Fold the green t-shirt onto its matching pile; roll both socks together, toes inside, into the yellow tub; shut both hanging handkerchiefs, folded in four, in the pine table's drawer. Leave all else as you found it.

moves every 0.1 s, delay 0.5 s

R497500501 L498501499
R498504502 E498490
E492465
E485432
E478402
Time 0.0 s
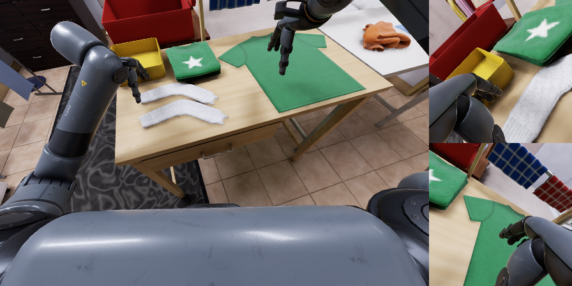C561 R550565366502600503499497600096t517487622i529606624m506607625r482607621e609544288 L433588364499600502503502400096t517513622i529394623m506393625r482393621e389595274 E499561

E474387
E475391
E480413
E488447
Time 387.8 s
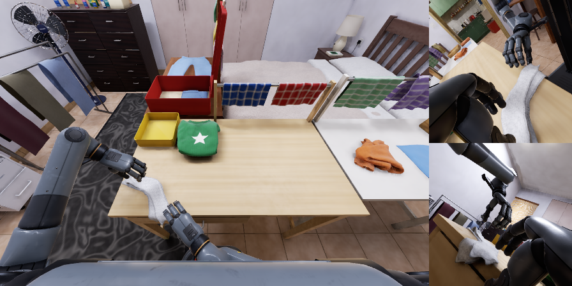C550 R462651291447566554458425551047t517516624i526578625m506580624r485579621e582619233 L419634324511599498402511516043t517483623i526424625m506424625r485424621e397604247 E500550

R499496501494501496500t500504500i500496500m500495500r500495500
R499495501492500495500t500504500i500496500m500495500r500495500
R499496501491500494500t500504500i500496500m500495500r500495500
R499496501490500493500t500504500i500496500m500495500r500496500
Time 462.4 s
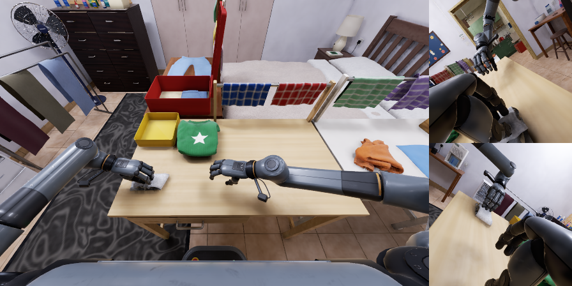C550 R509635322465593511412463529049t516514623i527580625m506580625r484580621e620568275 L430642324537593494407537502013t517468624i525439624m506439625r486439621e383587246 E500550

L499502500500500513500t500505500m500495500r500495500
L499501500500500507500i500496500
L500499500
L500494500
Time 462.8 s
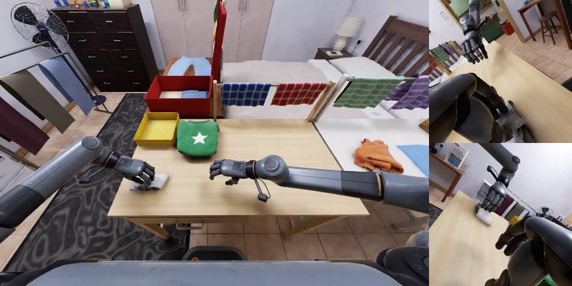C550 R509635322465593511412463529049t516514623i527580625m506580625r484580621e620568275 L429642324517598494401517502022t517472624i525434625m506434625r486434621e381582246 E500550

L499488500e496490500
L499485499e496489500
L501484499500501501500t500501500i500499500m500499500r500499500
L508488499500502503500t500502500i500498500m500498500r500498500
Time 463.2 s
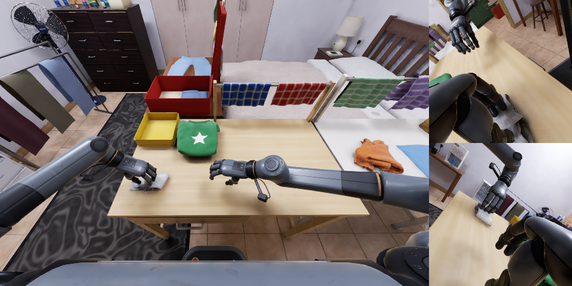C550 R508635322465593511412463529049t516514623i527580625m506580625r484580621e620568275 L428643324502600494400502502032t517477624i526429625m506429625r485429621e379578247 E500550

L515493499500503505500t500501500i500499500m500499500r500499500
L522496499500504506500t500504500i500497500m500497500r500497500
L526497499501504507500t500502500i500499500m500499500r500499500
L524497498501504507500t500504500i500496500m500497500r500496500
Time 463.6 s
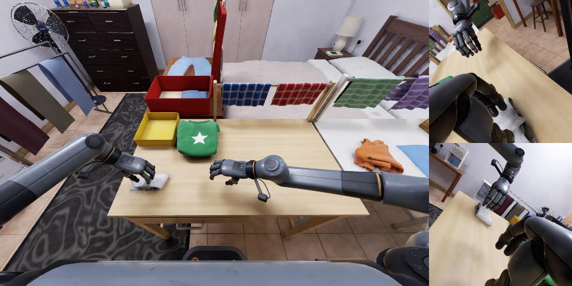C550 R509635322465593511412463529049t516514623i527580625m506580625r484580621e620568275 L428638324502600495400502502032t517477624i526429625m506428625r485428621e378575247 E500550

L518498498501503506500
L509499499500502503500
hold
L500500500
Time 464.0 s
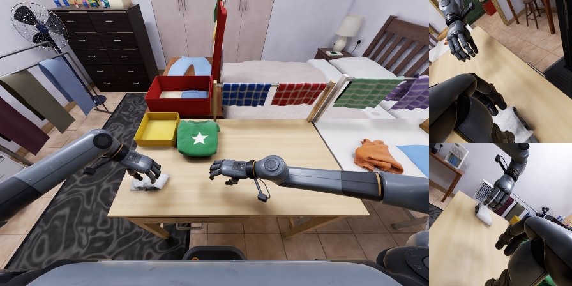C550 R509635322465593511412463529049t516514623i527580625m506580625r484580621e620568275 L435635323494600495400494507037t517480624i526426625m506426625r485426621e378574250 E500550

hold
L500501500t500501500m500499500
L501504500501502502500
L502507500501503504500t500501500i500499500m500499500r500499500
